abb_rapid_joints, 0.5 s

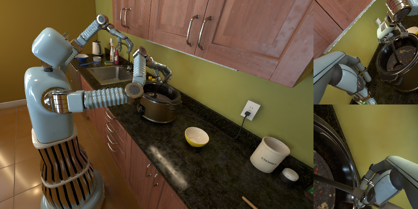R joints 90 41 -40 82 31 -105 18, 673 -176 281, -4 -55 -83, 100 1 -6, 16, tips 16 71 127, 24 104 127, 6 103 126, -12 103 122, -28 101 106. L joints 100 73 -41 77 108 -86 -8, 555 190 408, 0 0 -100, -71 71 0, 46, tips 16 -58 127, 25 -120 127, 6 -121 127, -11 -121 123, -27 -124 106. Torso joints 372. Camera 25 -849 652, 58 63 -52, 78 -61 13
T_ROB_R: MoveAbsJ [89.6,41.2,-39.6,82.4,31.0,-105.4,17.7], vmax, fine, tool0;
T_ROB_R: g_MoveTo 15.9;
T_ROB_R: Set_thumb [15.9,71.4,126.7];
T_ROB_R: Set_index [24.1,104.2,127.3];
T_ROB_R: Set_middle [6.1,103.4,125.8];
T_ROB_R: Set_ring [-11.5,102.9,121.6];
T_ROB_R: Set_little [-27.6,101.3,106.4];
T_ROB_L: MoveAbsJ [100.1,73.1,-41.2,76.7,107.9,-86.4,-7.6], vmax, fine, tool0;
T_ROB_L: g_MoveTo 45.6;
T_ROB_L: Set_thumb [16.4,-58.2,127.4];
T_ROB_L: Set_index [24.5,-120.0,127.3];
T_ROB_L: Set_middle [6.0,-120.6,127.1];
T_ROB_L: Set_ring [-11.3,-121.1,122.6];
T_ROB_L: Set_little [-27.4,-123.8,106.4];
Set_torso [372.1];

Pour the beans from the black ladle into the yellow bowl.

T_ROB_R: MoveAbsJ [84.4,46.6,-31.3,84.0,37.4,-101.5,19.4], vmax, fine, tool0;
T_ROB_R: g_MoveTo 1.3;
T_ROB_R: Set_thumb [17.8,86.3,121.4];
T_ROB_R: Set_index [23.1,93.8,124.5];
T_ROB_R: Set_middle [6.2,97.7,124.5];
T_ROB_R: Set_ring [-11.5,102.5,121.8];
T_ROB_R: Set_little [-27.6,100.8,106.4];
T_ROB_L: MoveAbsJ [100.3,73.2,-41.2,76.6,107.9,-86.6,-7.6], vmax, fine, tool0;
T_ROB_L: Set_thumb [16.5,-58.0,127.2];
T_ROB_L: Set_index [24.5,-120.1,127.3];
T_ROB_L: Set_middle [6.0,-120.8,127.1];
T_ROB_L: Set_ring [-11.3,-121.3,122.7];
T_ROB_L: Set_little [-27.3,-124.0,106.3];
